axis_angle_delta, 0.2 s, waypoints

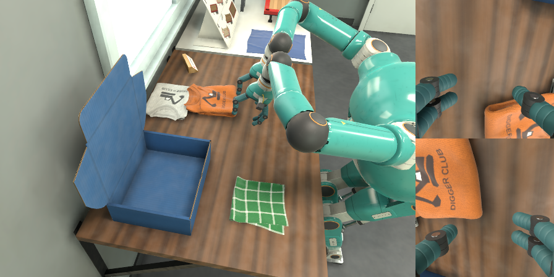R 525 -57 106, 34 0 -94, -94 -1 -34, 61, tips 0 -40 146, 12 39 147, -12 38 147. L 526 60 105, 34 -1 -94, 94 0 34, 62, tips 0 40 145, 12 -39 147, -12 -39 147. Base. Camera 514 881 825, 12 -68 -72, -98 -19 1

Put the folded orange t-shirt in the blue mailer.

right position: 0.0 0.0 0.0; gripper: 6.2; thumb: 0.0 0.0 0.0; index: 0.0 0.0 0.0; middle: 0.0 0.0 0.0
left position: 0.0 0.0 0.0; gripper: 6.2; thumb: 0.0 0.0 0.0; index: 0.0 0.0 0.0; middle: 0.0 0.0 0.0
base: 0.8 -3.1 -0.1
